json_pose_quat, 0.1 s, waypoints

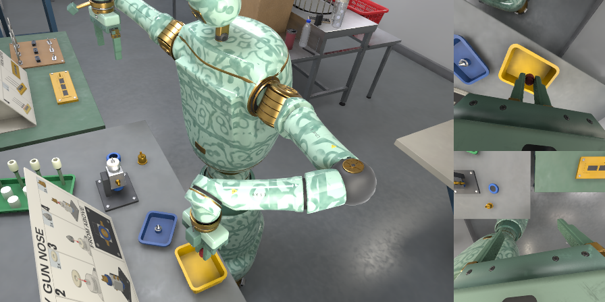R 298 -310 314, 0 1 -100, 0 -100 -1, 110. L 415 349 81, 0 0 -100, -4 100 0, 19. Base. Camera 719 691 821, -53 -53 -66, -75 65 9
{"right": {"position": [0.298, -0.310, 0.314], "rotation": [0.003, -1.000, 0.000, 0.002], "gripper": 0.110}, "left": {"position": [0.415, 0.349, 0.081], "rotation": [0.001, 0.022, -1.000, -0.002], "gripper": 0.019}, "base": [0.000, 0.000, 0.000]}

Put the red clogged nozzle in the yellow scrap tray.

{"right": {"position": [0.299, -0.310, 0.314], "rotation": [0.000, -1.000, 0.000, 0.000]}, "left": {"position": [0.415, 0.348, 0.050], "rotation": [0.001, 0.022, -1.000, -0.001], "gripper": 0.000}}
